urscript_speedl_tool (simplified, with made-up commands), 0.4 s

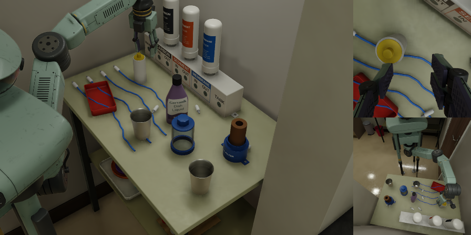R -110 797 1258, 2 100 7, 94 0 -35, 50. Base. Camera 963, 0 67 74, 100 0 0

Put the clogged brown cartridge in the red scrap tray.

speedl(in_tool([-0.083, 0.198, -0.080, -0.05, 0.36, 0.33]), a=5)
rq_move(103)
set_base([0.000, 0.000, 0.000])
